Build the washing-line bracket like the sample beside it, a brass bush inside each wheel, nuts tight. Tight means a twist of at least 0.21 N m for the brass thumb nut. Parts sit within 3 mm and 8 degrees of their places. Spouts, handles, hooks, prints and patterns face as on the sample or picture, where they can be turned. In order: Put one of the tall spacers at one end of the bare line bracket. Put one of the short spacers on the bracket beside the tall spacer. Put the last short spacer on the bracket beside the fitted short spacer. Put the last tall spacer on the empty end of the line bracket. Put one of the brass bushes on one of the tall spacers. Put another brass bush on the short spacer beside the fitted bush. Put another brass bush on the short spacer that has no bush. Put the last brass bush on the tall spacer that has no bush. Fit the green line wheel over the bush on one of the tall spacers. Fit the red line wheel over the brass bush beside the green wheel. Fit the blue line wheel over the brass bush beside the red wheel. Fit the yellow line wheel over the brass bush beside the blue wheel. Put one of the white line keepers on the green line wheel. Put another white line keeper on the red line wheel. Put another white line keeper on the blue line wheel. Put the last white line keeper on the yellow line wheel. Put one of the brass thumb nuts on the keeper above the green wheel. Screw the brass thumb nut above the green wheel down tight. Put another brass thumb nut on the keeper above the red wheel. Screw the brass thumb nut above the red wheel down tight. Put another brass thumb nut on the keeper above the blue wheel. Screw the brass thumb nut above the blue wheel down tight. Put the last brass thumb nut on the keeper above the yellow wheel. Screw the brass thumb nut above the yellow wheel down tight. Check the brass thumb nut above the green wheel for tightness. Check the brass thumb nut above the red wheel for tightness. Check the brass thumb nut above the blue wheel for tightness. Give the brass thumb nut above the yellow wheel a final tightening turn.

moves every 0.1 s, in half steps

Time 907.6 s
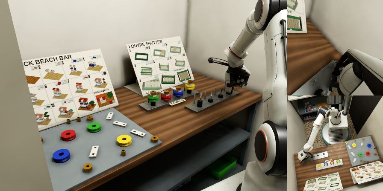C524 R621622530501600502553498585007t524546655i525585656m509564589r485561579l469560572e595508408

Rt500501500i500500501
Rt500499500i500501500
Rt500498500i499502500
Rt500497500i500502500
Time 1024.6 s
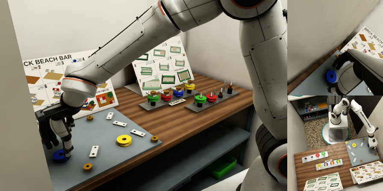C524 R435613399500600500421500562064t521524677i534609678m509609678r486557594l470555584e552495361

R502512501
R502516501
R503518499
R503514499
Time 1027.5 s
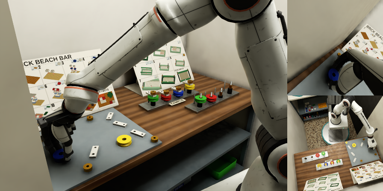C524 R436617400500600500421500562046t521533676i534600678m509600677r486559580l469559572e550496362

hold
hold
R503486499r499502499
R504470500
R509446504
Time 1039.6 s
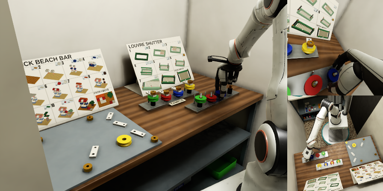C524 R604614518499600501516499599062t521525677i534608678m509608678r486557594l470555584e592498394

R499464497i500501500m500501500
R499434497t501499500
R494416493
R470422474500496500500
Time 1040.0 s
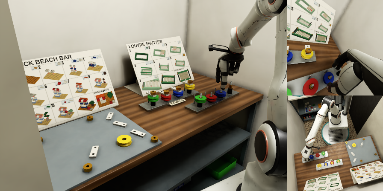C524 R603599517499600502516498599063t521524677i534609678m509609678r486557594l470555584e591496389

R441446450500492500500
R422474434500492500500
R415490429498492499500
R414500428497492501500
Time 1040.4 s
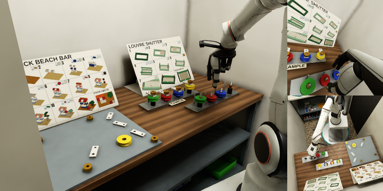C524 R586594503500600502510498599064t522524677i534609678m509609678r486557594l470555584e587491374

R414502428497492501500
R412502427497492501500
R412500427497492501500
R414502428497492501500
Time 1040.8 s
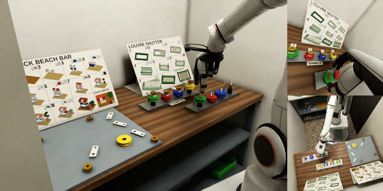C524 R567594488500600502505498600064t522524677i534609678m509609678r486557594l470555584e586488361

R412502427497492503500
R415502430497492503500
R414502428497490501500
R412502427497490501500
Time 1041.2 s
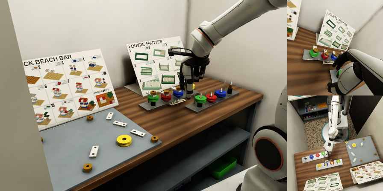C524 R549594472500600502498498600064t522524677i534609678m509609678r486557594l470555584e587488350

R414502428497492503500
R414502428497492503500
R414502428495492502500
R414502428496492500500
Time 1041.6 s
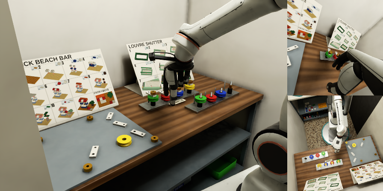C524 R530594457500600502493498600064t522524677i534609678m509609678r486557594l470555584e591488345

R413504430497490501500
R414504428497490503500
R415504429497492503500
R414508428497492501500
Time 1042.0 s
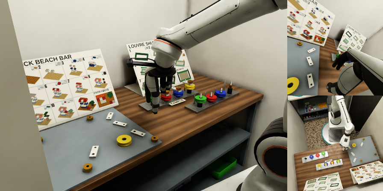C524 R512594442500600502487498599064t522524677i534609678m509609678r486557594l470555584e593488346

R414514428496490500500
R415522429495490502500
R418530432497492503500
R429548441497492501500
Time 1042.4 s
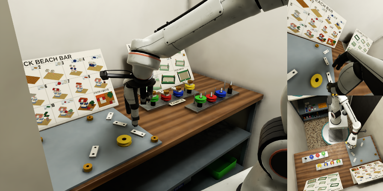C524 R493599427501600502482498598064t522524677i534609678m509609678r486557594l470555584e588488352

R443564451
R463562469497496503500
R485550485
R498530495
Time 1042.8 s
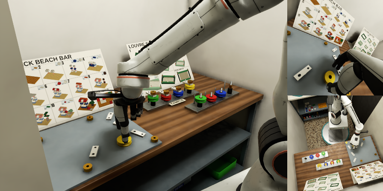C524 R487611421501600501479500598064t522524677i534609678m509609678r486557594l470555584e578488356

hold
hold
hold
hold
R504500502
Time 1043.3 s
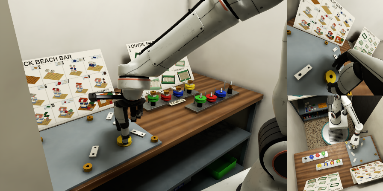C524 R487612421500600500479500598064t522524677i534609678m509609678r486557594l470555584e577489357

hold
hold
hold
R503506499
R501512498
